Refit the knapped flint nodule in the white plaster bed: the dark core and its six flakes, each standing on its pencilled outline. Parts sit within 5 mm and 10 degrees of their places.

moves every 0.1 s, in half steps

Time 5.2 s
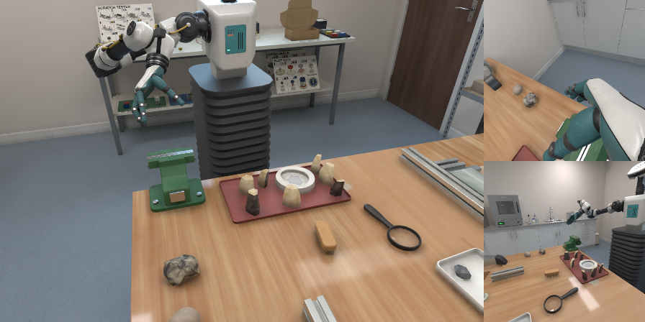C532 R443589464553567447420518443096t515488623i521606624m504606625r487607622l472604602e376577547

R503496501
R503492501
R503480503e497484503
R503466503e500474504
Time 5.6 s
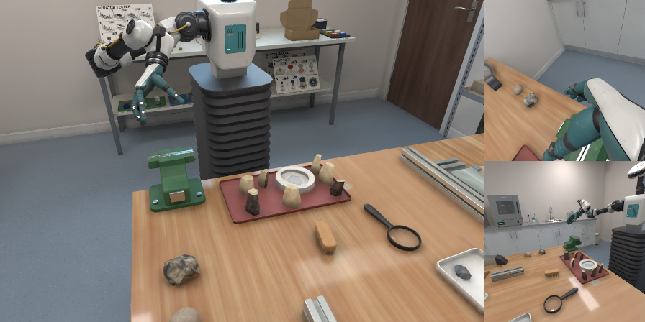C532 R443588464553567447420519443096t515488623i521606624m504606625r487607622l472604602e376576546

R503450503498500501500e502464506
R502444504e504462505
R503438501e504462500
R503440501e504462500
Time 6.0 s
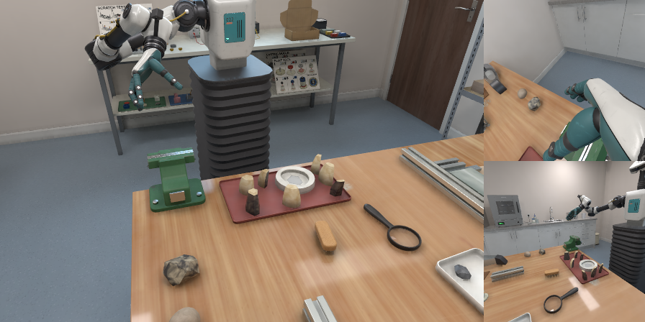C532 R443576464553566447420518443096t515488623i521606624m504606625r487607622l472604602e377570547

R503446501e503462503
R503458501e500462506
R504456500e502460506
R504452500e502458506
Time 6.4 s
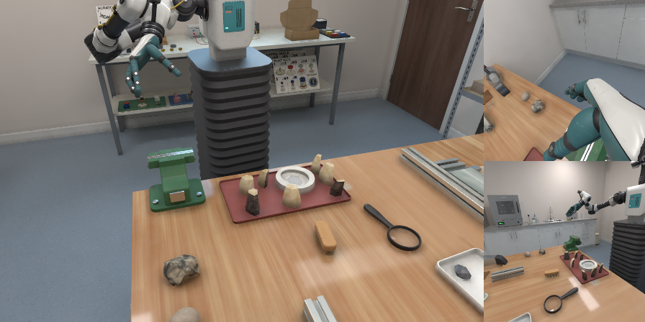C532 R443567464553566447420518443096t515488623i521606624m504606625r487607622l472604602e379563547

R503450501e500456504
R503456501e498456505
R503458501e500458504
R504458500e500458504
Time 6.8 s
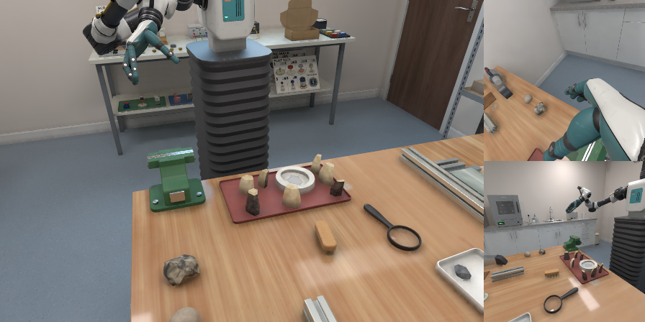C532 R443558464553566447420518443096t515488623i521606624m504606625r487607622l472604602e380556547

R503462501e497456508
R503474501e495462509
Re494476507
hold
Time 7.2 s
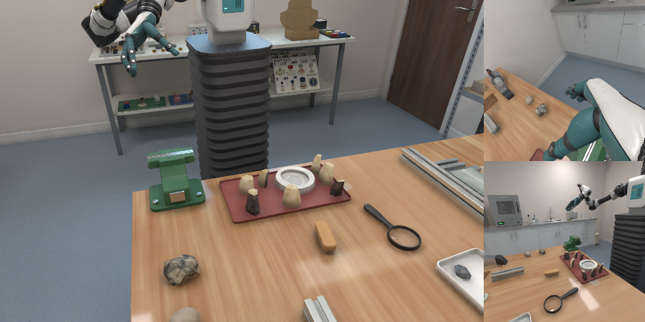C532 R443554464553566447420518443096t515488623i521606624m504606625r487607622l472604602e380549548

hold
hold
hold
hold
Rm500498500
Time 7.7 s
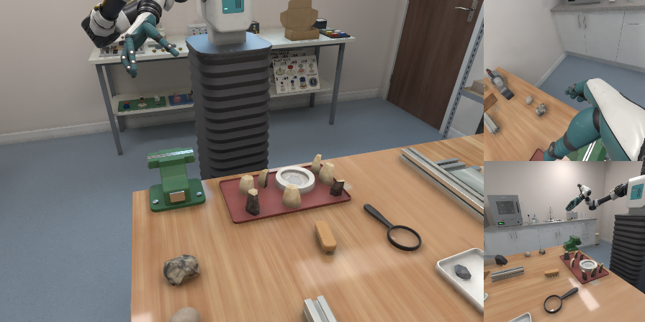C532 R443555464553566447420518443096t515488623i521606624m504606625r487607622l472604602e380550548

Ri498500500m500481499r500489501l500498501
Ri496500500m500456485r500458494l502476507
Ri495500500m502445462r502437467l506446496
Rm502460456r503450448l507439468
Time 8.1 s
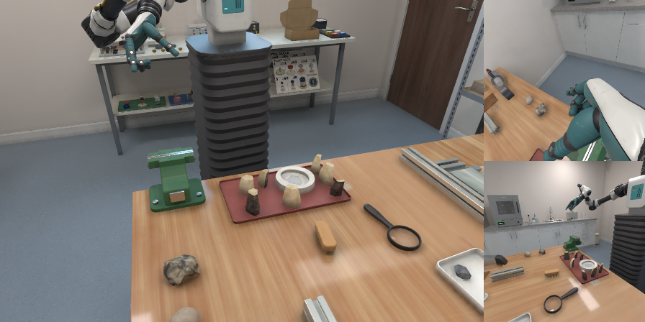C532 R443554464553566447420518443076t515488623i517605624m505552599r488550602l476562605e380550548

Ri498500500l505462455
Rl501489465
Rm500499494l500500486
Rm500500495r500501495l501500495
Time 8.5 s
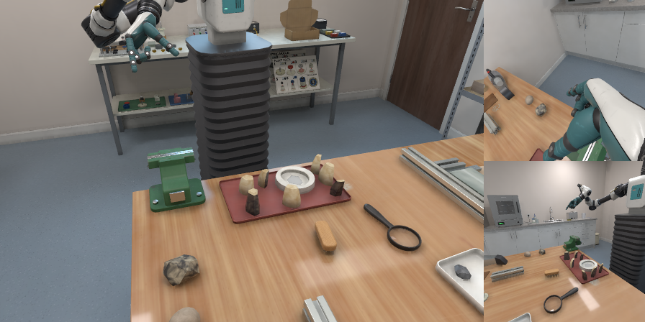C532 R443554464553566447420518443072t515488623i515605624m506543577r490539570l478538563e380550548

Rl501501497 B501503501
Rl500501497 B504509503
Rr500500499l500501499 B507519506
B510529509
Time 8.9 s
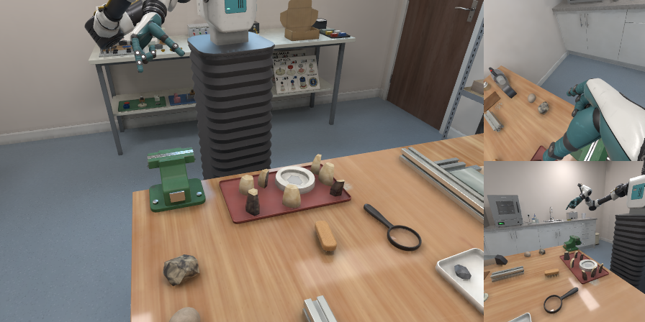C532 R449554464554566448421518442072t515488623i515606624m506544574r490540566l479539560e385550546

B514538512
B517546515
B519553517
B521559519
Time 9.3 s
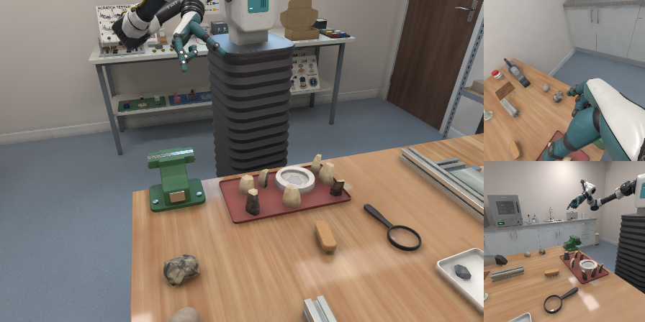C532 R478554463556566450423518438072t515488623i515606624m506544574r490540566l479539560e408551542

B522562520
B523566521
B523565521
B524565521
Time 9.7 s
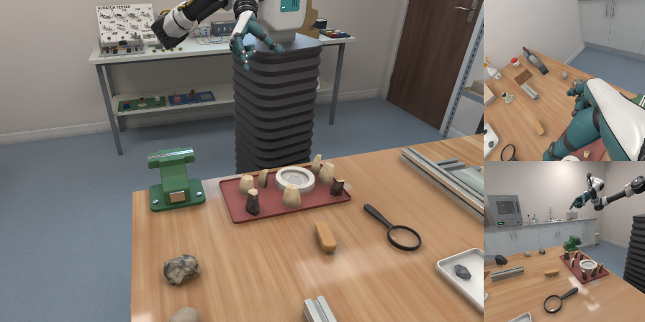C532 R517554463559566454427518434072t515488623i515606624m506544574r490540566l479539560e440550539

B523564520
B521560519
B520556518
R502494504500500500500 B518548516
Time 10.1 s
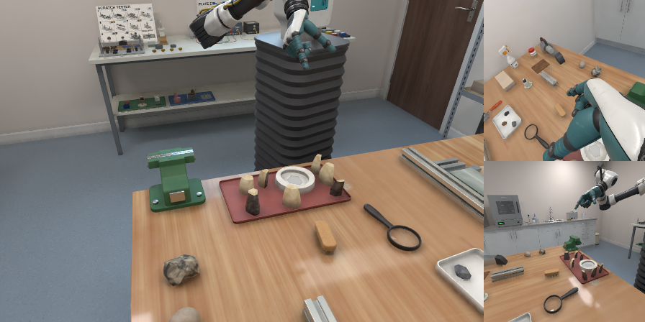C532 R551554466561567457431518430072t515488623i515606624m506544574r490540566l479539560e471550537

B515542513
B512534511
B509525508
B505514505
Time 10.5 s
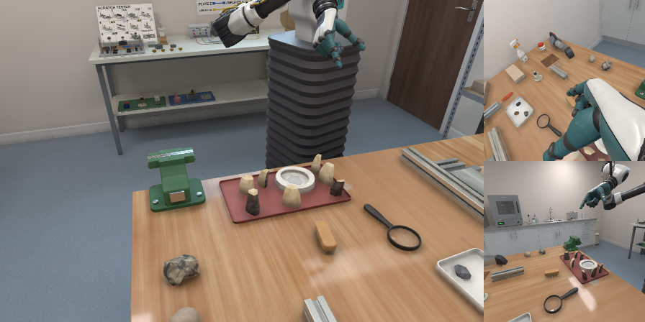C532 R570554468562567459433518428072t515488623i515606624m506544574r490540566l479539560e489549537

hold
hold
hold
hold
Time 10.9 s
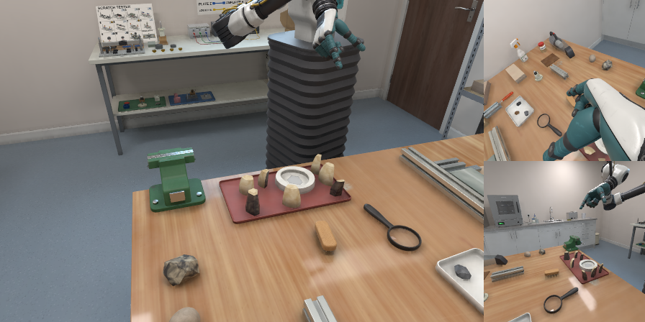C532 R568555467562566459433518428072t515488623i515606624m506544574r490540566l479539560e491549537

hold
hold
hold
R501498502
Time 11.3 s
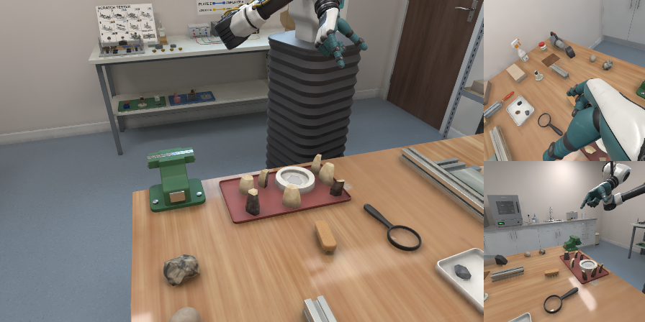C532 R570554468562567459433518428072t515488623i515606624m506544574r490540566l479539560e491550537

hold
hold
hold
hold
R507498501502498499500
